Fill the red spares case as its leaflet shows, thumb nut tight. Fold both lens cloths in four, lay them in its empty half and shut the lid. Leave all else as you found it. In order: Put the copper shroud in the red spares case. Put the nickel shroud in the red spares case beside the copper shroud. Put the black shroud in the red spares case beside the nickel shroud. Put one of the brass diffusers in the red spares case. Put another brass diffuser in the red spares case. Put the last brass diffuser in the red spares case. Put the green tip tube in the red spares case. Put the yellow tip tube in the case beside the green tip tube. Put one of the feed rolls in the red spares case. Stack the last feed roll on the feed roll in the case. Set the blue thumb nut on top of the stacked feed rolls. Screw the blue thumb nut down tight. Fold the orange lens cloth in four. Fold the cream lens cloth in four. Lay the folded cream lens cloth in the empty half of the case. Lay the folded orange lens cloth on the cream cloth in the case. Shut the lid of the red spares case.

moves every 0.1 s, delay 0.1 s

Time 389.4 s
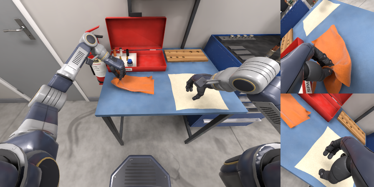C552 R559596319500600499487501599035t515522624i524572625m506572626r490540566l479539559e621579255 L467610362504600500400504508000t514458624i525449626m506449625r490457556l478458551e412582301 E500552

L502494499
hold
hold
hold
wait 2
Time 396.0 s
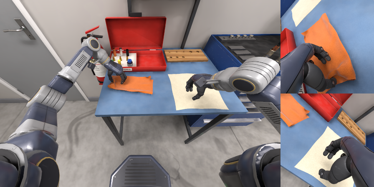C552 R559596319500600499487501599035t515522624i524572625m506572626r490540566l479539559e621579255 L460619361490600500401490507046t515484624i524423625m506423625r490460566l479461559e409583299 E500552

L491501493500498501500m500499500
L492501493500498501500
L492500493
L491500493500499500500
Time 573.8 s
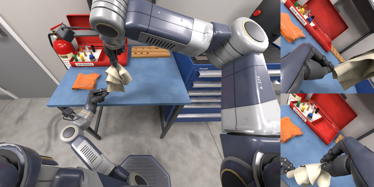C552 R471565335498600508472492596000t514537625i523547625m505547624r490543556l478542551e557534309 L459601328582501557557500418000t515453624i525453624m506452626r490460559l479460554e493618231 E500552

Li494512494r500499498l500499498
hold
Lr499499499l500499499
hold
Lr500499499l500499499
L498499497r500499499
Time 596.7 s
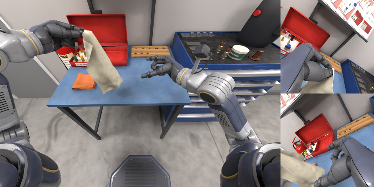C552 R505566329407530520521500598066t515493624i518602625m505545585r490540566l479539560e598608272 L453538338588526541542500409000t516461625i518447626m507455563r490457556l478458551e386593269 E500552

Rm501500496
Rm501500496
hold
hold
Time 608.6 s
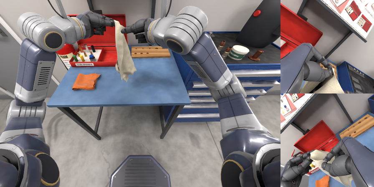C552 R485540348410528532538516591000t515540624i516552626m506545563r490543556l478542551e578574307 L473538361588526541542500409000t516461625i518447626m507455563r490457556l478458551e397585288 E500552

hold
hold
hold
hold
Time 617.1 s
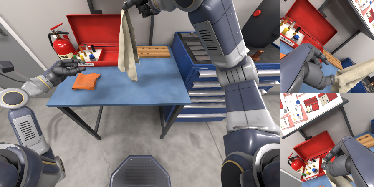C552 R487523355415542533537500593000t515540624i516552626m506545563r490543556l478542551e576557309 L435571338593510535535502406017t515476624i515431625m507456575r490460566l479461559e411626244 E500552

hold
hold
hold
hold
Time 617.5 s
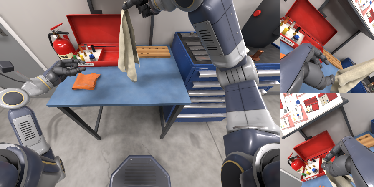C552 R487524355415542533537500593000t515540624i516552626m506545563r490543556l478542551e576557309 L435571338593510535535502406017t515476624i515431625m507456575r490460566l479461559e411626244 E500552

hold
hold
hold
hold
L503499498504503505500t500498500i500502500
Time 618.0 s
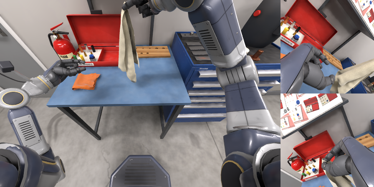C552 R487524355415542533537500593000t515540624i516552626m506545563r490543556l478542551e576557309 L435571338593510535535502406017t515476624i515431625m507456575r490460566l479461559e411626244 E500552

L506500496507505510500t500497500i500503500m500501499
L508500495508506511500t501493499i501507499m500501497r500500498l500499499
L508499496509506511500t500499500i500501500m499500500r500500501l500500501
L508499496509507511500t500496499i500504499m499500500r499500500l501500500
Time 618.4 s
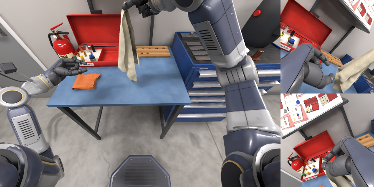C552 R487524355415542533537500593000t515540624i516552626m506545563r490543556l478542551e576557309 L437571337594519530527516405010t515471624i516436625m507457573r490460565l479461559e410625245 E500552

L508499496508507512500t500501501i500499501m500500502r500500501l500500501
L509499495508506512500t500499500i500503500m501500500
L509499495509506511500t501494499i501507498m500500497r500499498l500499498
L509499495509506511500t500501500i500499500m500499500r500500501l501500500e492495503
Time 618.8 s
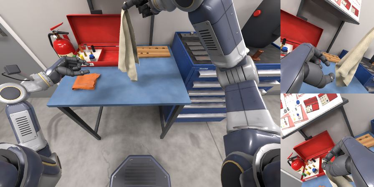C552 R487524355415542533537500593000t515540624i516552626m506545563r490543556l478542551e576557309 L441572335592532524514531406009t515471624i516437625m507457574r490460566l478461560e408623247 E500552

Re502497499 L508500496508506511500t500502501i499496501r500500501
L508500495508506511500m500500502
L508499495508506511500
L509499495508506511500
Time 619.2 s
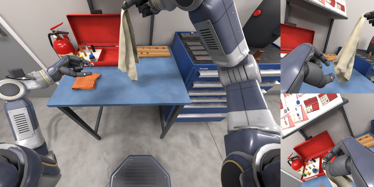C552 R487523355415542533537500593000t515540624i516552626m506545563r490543556l478542551e577556309 L444572333586546520497545411011t515472625i515435626m506456574r490460566l479461560e404621249 E500552

L509499496509506511500
L508499495509507511500
L508500495508507511500
L509500495508506511500
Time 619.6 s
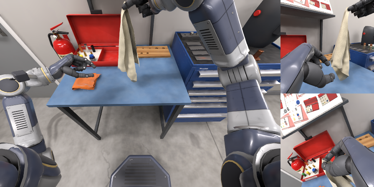C552 R487523355415542533537500593000t515540624i516552626m506545563r490543556l478542551e577556309 L447573332581556519482554418011t515472625i515435626m506456574r490460566l479461560e402619251 E500552

L509499495508506511500
L509499495508506511500
L509499495509506511500
L509500495509506512500
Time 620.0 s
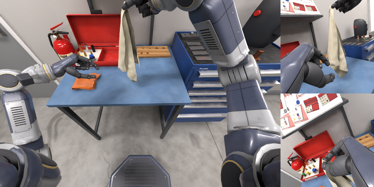C552 R487523355415542533537500593000t515540624i516552626m506545563r490543556l478542551e577556309 L451573330571568520463559428011t515472625i515435626m506456574r490460566l479461560e399616255 E500552

L509500495508506512500
L509500494508506511500
L509500494508506511500e493491505
L509500495508507511500e492490506
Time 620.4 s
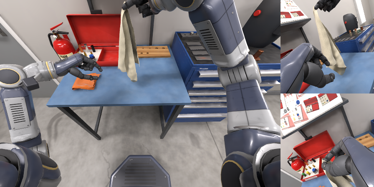C552 R487523355415542533537500593000t515540624i516552626m506545563r490543556l478542551e577556309 L453574328561576522449560439011t515472625i515435626m506456574r490460566l479461560e398613257 E500552

L509500495509507511500
L509500494509506511500
L509500494508506511500
L509500494508506511500
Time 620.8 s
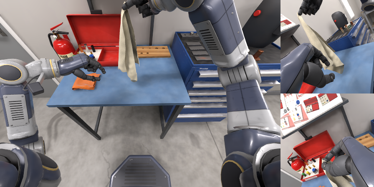C552 R487523355415542533537500593000t515540624i516552626m506545563r490543556l478542551e577557309 L457574327550582527433557452011t515472625i515435626m506456574r490460566l479461560e395610260 E500552

L509500495508506511500
L509500495508506511500
L509500494508506511500
L509501494509506511500
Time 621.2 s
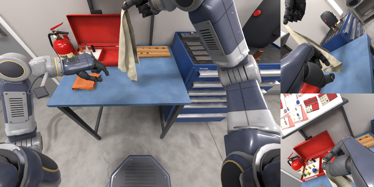C552 R487523355415542533537500593000t515540624i516552626m506545563r490543556l478542551e577557309 L460575325539586533420549465011t515472625i515435626m506456574r490460566l479461560e393606264 E500552

L510501495509506511500t500499500i500501500
L513500497510504509500
L517500500512502507500
L518500502513501507500e502498506
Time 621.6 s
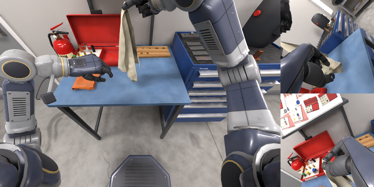C552 R487523355415542533537500593000t515540624i516552626m506545563r490543556l478542551e577557309 L464575324528585544412541478010t515471625i515436626m506456574r490460566l479461560e392603267 E500552

L518499502513500506500e502498506
L518500502513500506500e503500507
L519501502514501506500e505500507
L518500503514501506500e506501508
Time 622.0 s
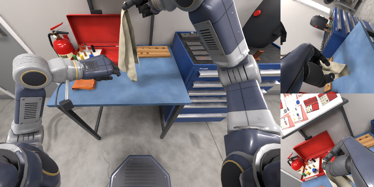C552 R487523355415542533537500593000t515540624i516552626m506545563r490543556l478542551e577556309 L472575326521578559408535486010t515471625i515436626m506457574r490460566l479461560e393602270 E500552

L518500502513501506500e507501508
L518501502513500506500
L518500502514500506500
L518500502513501506500
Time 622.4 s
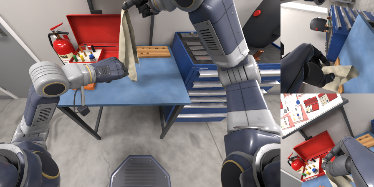C552 R487524355415542533537500593000t515540624i516552626m506545563r490543556l478542551e577557309 L480575329514564576404528494010t515471625i515436626m506457574r490460566l479461560e397602274 E500552

L518500502513501506500
L518501503514501506500
L517501502513501506500
L510500501508500504500
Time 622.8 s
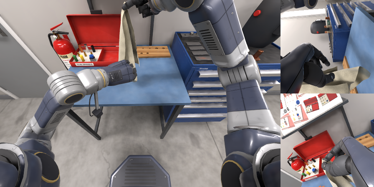C552 R487524355415542533537500593000t515540624i516552626m506545563r490543556l478542551e577557309 L487575331510551586402520499010t515471625i515436626m506457574r490460566l479461560e399603277 E500552

hold
hold
hold
hold
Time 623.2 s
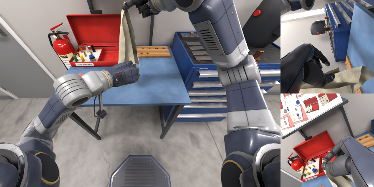C552 R487523355415542533537500593000t515540624i516552626m506545563r490543556l478542551e577557309 L488575331509547588402518500010t515471625i515436626m506457574r490460566l479461560e401604278 E500552

L508500500505501503500
L516501502511501505500
L518501503513500506500
L517501504513500506500
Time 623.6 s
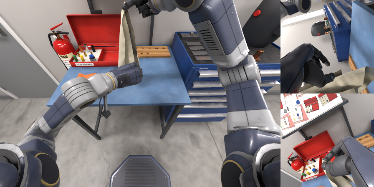C552 R487524355415542533537500593000t515540624i516552626m506545563r490543556l478542551e577557309 L492575332507538592401513502010t515471625i515436626m506457574r490460566l479461560e403604280 E500552

L511502507508501504500
L504503510
L500503511
L500504511
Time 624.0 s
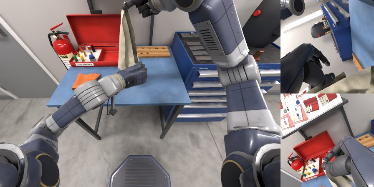C552 R487523355415542533537500593000t515540624i516552626m506545563r490543556l478542551e577557309 L496576337506530595400508504010t515471625i515436626m506457574r490460566l479461560e406606281 E500552

L501503511
L501503511e498498501
L501501506e498498501
L500500501e499499500
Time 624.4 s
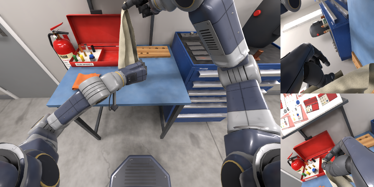C552 R487523355415542533537500593000t515540624i516552626m506545563r490543556l478542551e577556309 L496578341506530595400508504010t515471625i515436626m506457574r490460566l479461560e405605281 E500552

hold
hold
L501501502
L501502505
L501502506
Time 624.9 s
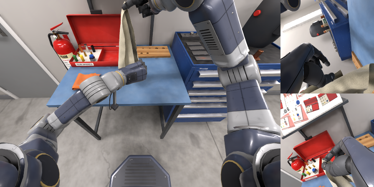C552 R487523355415542533537500593000t515540624i516552626m506545563r490543556l478542551e577557309 L496578343506530595400508504010t515471625i515436626m506457574r490460566l479461560e405605281 E500552

L501501506
L500501506
L500502506
L500502506
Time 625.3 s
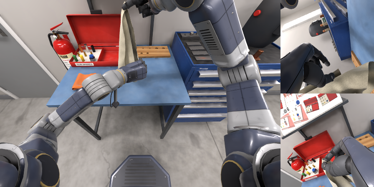C552 R487523355415542533537500593000t515540624i516552626m506545563r490543556l478542551e577557309 L496579346506530595400508504010t515471625i515436626m506457574r490460566l479461560e405605281 E500552

L501502506
L501502506
L501501506
L500501506
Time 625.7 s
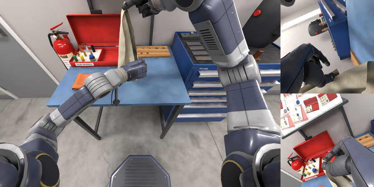C552 R487523355415542533537500593000t515540624i516552626m506545563r490543556l478542551e577557309 L497580349506530595400508504010t515471625i515436626m506457574r490460566l479461560e405605282 E500552

L500502506
L500502506
L500502506
L500501506
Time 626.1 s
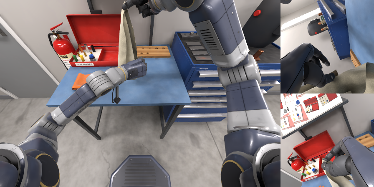C552 R487523355415542533537500593000t515540624i516552626m506545563r490543556l478542551e577557309 L497581352506530595400508504010t515471625i515436626m506457574r490460566l479461560e405604282 E500552

L500501506
hold
L501500500
hold
